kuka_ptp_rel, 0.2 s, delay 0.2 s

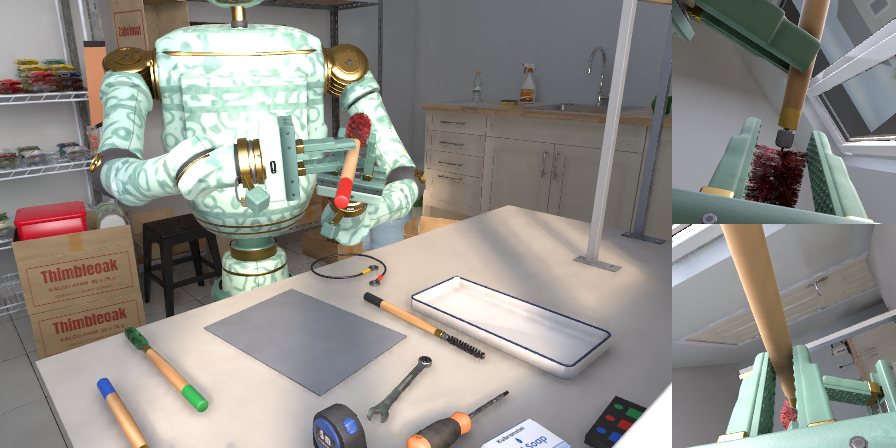R joints 63 5 -42 63 135 -59 44, 605 105 340, 9 99 5, -20 7 -98, 15. L joints 35 24 -51 94 41 72 -52, 550 135 349, 57 -6 82, 34 93 -17, 36. Torso joints 304. Base. Camera 1294 -78 462, -93 22 -31, 24 97 -2

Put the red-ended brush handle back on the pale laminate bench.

R: GRIP(0.0)
L: PTP_REL {A1 7.10, A2 6.82, A3 -5.94, A4 -2.42, A5 -8.34, A6 -0.87, A7 5.57}
L: GRIP(33.7)
